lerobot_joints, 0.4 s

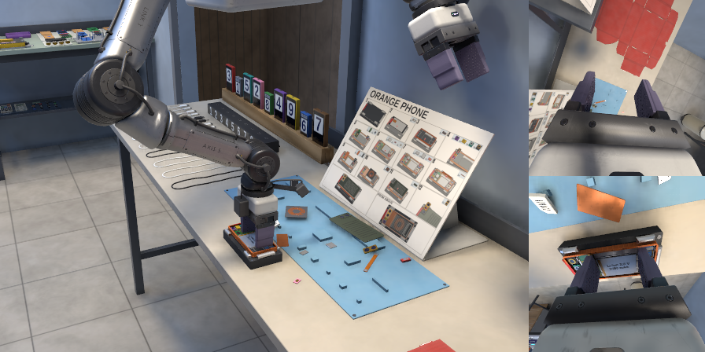R joints 26 46 -88 105 32 -64 -2, 252 -219 40, -2 -1 -100, 97 -25 -2, 61. L joints 77 -3 -80 73 42 -86 -108, 624 -116 442, 56 0 -83, -1 -100 -1, 63. Torso joints 603. Base. Camera 1060 -900 645, -69 60 -41, 66 75 0
{"right_j1.pos": 25.5, "right_j2.pos": 45.8, "right_j3.pos": -88.1, "right_j4.pos": 105.1, "right_j5.pos": 31.6, "right_j6.pos": -64.2, "right_j7.pos": -2.2, "right_grip.pos": 65, "left_j1.pos": 76.9, "left_j2.pos": -2.7, "left_j3.pos": -79.9, "left_j4.pos": 72.6, "left_j5.pos": 41.6, "left_j6.pos": -85.7, "left_j7.pos": -108.1, "left_grip.pos": 67, "t1.pos": 603.2, "forward.pos": 0.0, "left.pos": 0.0, "turn_left.pos": 0.0}

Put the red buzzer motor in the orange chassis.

{"right_j1.pos": 25.7, "right_j2.pos": 47.1, "right_j3.pos": -87.7, "right_j4.pos": 108.0, "right_j5.pos": 30.8, "right_j6.pos": -65.5, "right_j7.pos": -1.3, "right_grip.pos": 65, "left_j1.pos": 76.9, "left_j2.pos": -2.7, "left_j3.pos": -79.9, "left_j4.pos": 72.6, "left_j5.pos": 41.6, "left_j6.pos": -85.7, "left_j7.pos": -108.1, "left_grip.pos": 67, "t1.pos": 603.2, "forward.pos": 0.1, "left.pos": 0.0, "turn_left.pos": 0.0}
